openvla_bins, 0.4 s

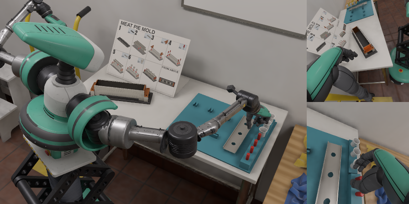R 419 95 1481, -3 77 64, 83 -34 44, 26, tips 15 27 125, 24 68 125, 6 68 125, -10 40 66, -22 39 59. L -472 -293 1743, -7 90 43, -98 -15 15, 96, tips 15 12 123, 21 -106 124, 4 -106 125, -13 -107 122, -28 -104 102. Base. Camera 1105, 2 -78 -63

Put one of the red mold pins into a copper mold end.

149 142 122 127 150 145 69 128 128 128 128 128 128 128 128 128 128 128 128 128 128 128 128 128 128 128 128 128 255 128 128 128 128 128 128 128 128 128 128 128 128 128 128 128 128 128 128
